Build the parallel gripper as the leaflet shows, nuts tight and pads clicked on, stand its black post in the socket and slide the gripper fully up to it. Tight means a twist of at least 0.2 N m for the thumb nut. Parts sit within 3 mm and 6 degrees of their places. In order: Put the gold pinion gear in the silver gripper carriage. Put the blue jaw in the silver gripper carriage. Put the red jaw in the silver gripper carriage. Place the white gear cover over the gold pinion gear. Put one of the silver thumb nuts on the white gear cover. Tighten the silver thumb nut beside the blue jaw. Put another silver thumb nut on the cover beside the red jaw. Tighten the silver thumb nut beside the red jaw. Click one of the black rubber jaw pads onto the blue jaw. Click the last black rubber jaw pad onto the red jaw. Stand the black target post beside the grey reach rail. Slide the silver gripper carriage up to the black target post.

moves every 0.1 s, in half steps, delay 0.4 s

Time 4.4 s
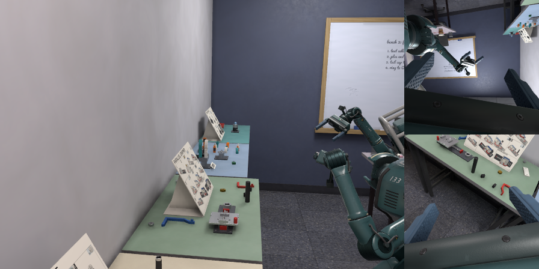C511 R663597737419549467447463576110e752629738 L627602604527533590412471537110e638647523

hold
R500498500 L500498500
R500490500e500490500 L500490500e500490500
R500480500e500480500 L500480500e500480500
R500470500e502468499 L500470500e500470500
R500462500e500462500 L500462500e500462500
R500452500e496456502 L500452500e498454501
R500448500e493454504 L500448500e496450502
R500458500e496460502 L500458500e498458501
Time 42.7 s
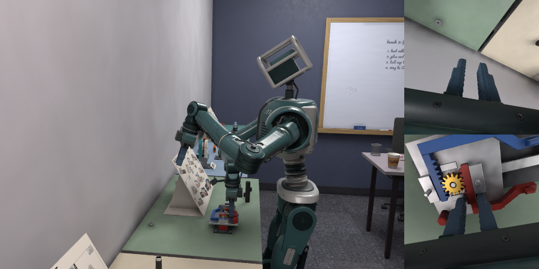C511 R532665630501600499514501599019e529606706 L477602593468595497514502401019e538581542

R481486607489492519500
R481490607492492520500
R480492610495492518500
R480490610499492516500e543466615
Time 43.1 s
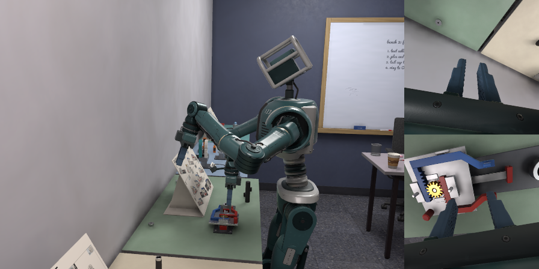C511 R528658648489599490509511599055e527602729 L477602593468595497514502401019e538581542

R481492612505492511500e546458602
R482492613510494506500e550456593
R484492613513494505500e554458583
R482492613513494505500e560456577
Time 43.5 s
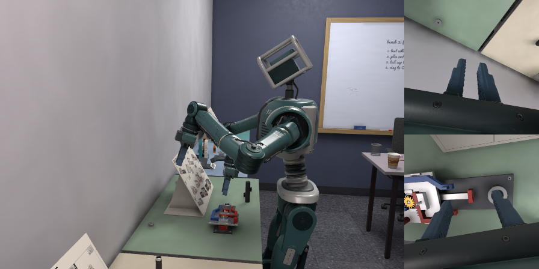C511 R524656669478596485502516599062e532598749 L477602593468595497514502401019e538581542

R482492613514494502500
R482492613514494502500
R482492613514494502500
R483494615514494502500
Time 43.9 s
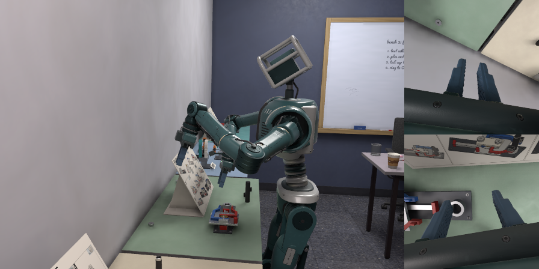C511 R520655696473596492495507600062e546587774 L477602593468595497514502401019e538581542

R483494615513494500500
R482492613513494500500e570470533
R480492614513494500500e568470529
R482492613513494500500e562476521
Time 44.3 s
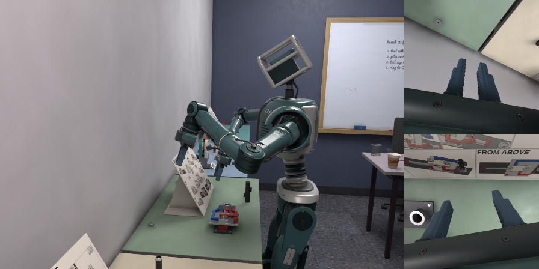C511 R517653717472596500491498600062e558581784 L477602593468595497514502401019e538581542

R482494613511494499500
R479494613506492499500
R477496612499492498500
R472500607493490499500
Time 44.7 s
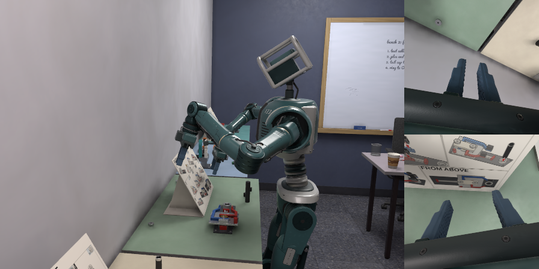C511 R513651745472596509486487598062e577574793 L477602593468595497514502401019e538582542

R462510603487490502500
R454524592485490505500
R440544569486490507500
R434564543487490509500
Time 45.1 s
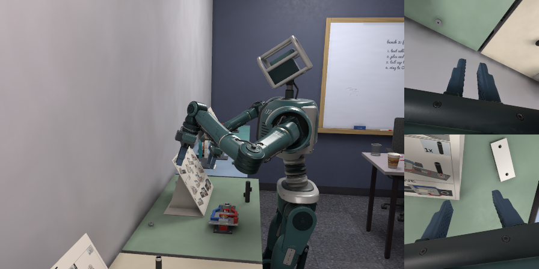C511 R508651768473596507480488597062e587572795 L477602593468595497514502401019e538582542

R450568520490490507500
R471560510495494504500
R489538501499496503500
hold
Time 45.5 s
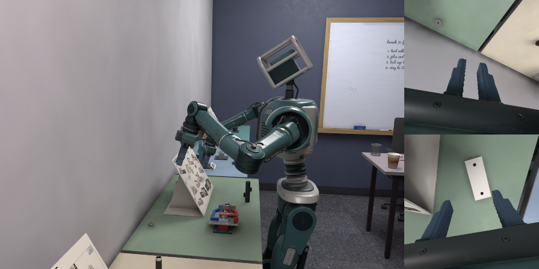C511 R496659783470595493473498596062e581575794 L477602593468595497514502401019e538582542

hold
hold
R495526498e484504495
R488550499
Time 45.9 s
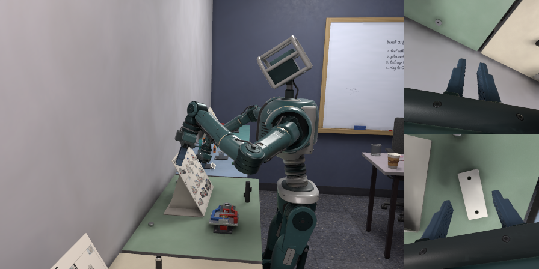C511 R493668784468594490470500595062e576578792 L477602593468595497514502401019e538582542

R488556499501500502500
R496548500
R500528500
hold
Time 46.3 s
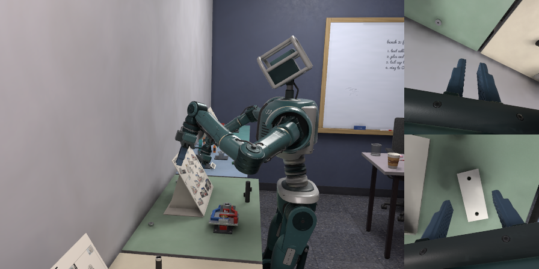C511 R492673784468594490470500595062e573580791 L477602593468595497514502401019e538582542

R500500500
hold
R500500500500500500460
R500500500500500500460
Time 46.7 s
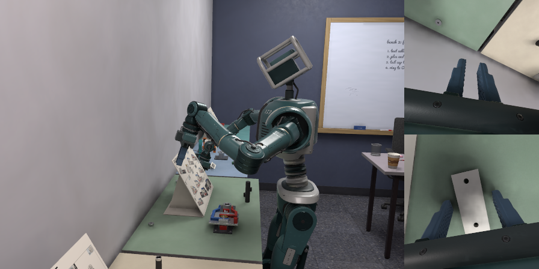C511 R491680784467594490470500595062e570583789 L477602593468595497514502401019e538582542

R500500500500500500460
R500500500500500500460
R500500500500500500460
hold
hold
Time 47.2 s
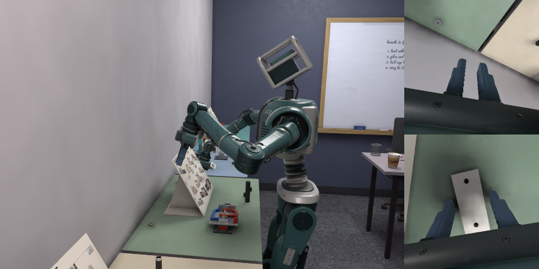C511 R491680784467594490470500595049e570583789 L477602593468595497514502401019e538582542

hold
R500484500
R502464499500498500500
R509432496500492500500
R518408491497488499500
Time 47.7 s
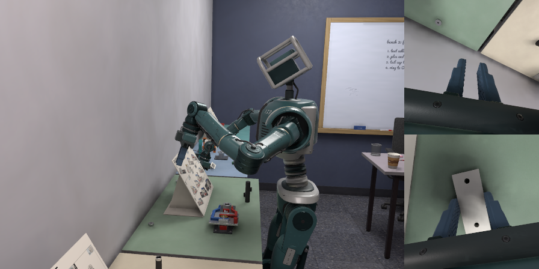C511 R491680784467594490470500595039e570583789 L477602593468595497514502401019e538582542

R523396489497484499500
R528394484499482498500
R529394481500482500500
R530396479500482500500
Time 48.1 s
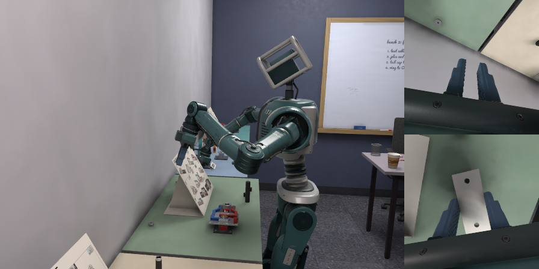C511 R493667783467594488465500594039e577578792 L477602593468595497514502401019e538582542

R532402469497482499500
R533408453497482499500
R532428429499482498500
R529446410499480498500
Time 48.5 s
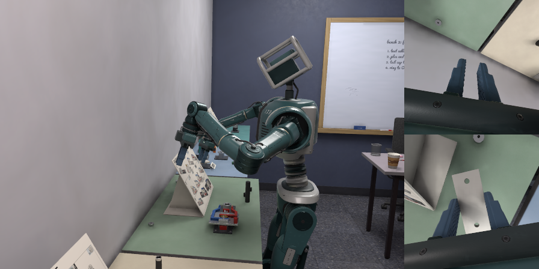C511 R498647780469594485455499589039e586573794 L477602593468595497514502401019e538582542

R524472399499480498500
R520492392499482498500e480494501
R519510388499482498500e467496501
R515518390498482501500e454500496
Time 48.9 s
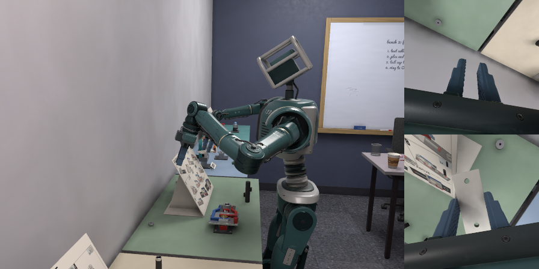C511 R505630769471594481444500583039e594570795 L477602593468595497514502401019e538582542

R513520391498482501500e445502493
R513520391500482500500e437502491
R514520393500482500500e428502484
R516522392499482498500
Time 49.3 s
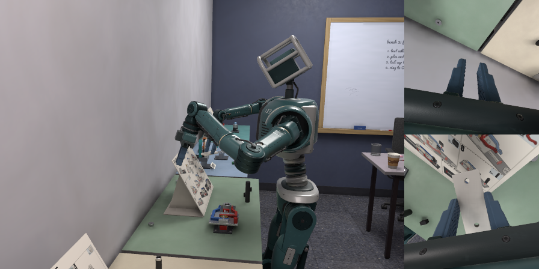C511 R509629744475594477432500574039e588569795 L477602593468595497514502401019e538581542

R513520395499482498500
R514522393500482500500
R512520394500482500500
R515520395500482500500
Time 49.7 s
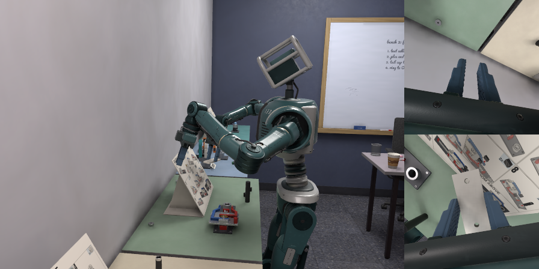C511 R512634721478594474423500564039e573570792 L477602593468595497514502401019e538581542

R515522395500482500500e411518437
R513522395500482500500e413518427
R512522394500482500500e417516421
R512522394500482500500
